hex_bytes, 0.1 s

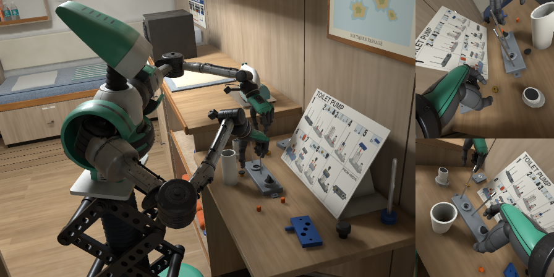R 86 626 1148, -3 100 4, 73 0 69, 75, tips 15 2 124, 24 92 125, 6 91 125, -10 40 66, -21 39 59. L 147 645 1418, 0 100 -1, -56 1 83, 20, tips 15 -23 124, 15 -72 125, 6 -44 74, -10 -40 66, -21 -39 60. Base. Camera 1550, -4 42 91, 100 10 0

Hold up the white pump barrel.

8C17D87AA80E7FD71E4CD8008008008008008008007F2800800800800800800800800800800800800800CAE800800800800800800800800800800800800800800800800800800
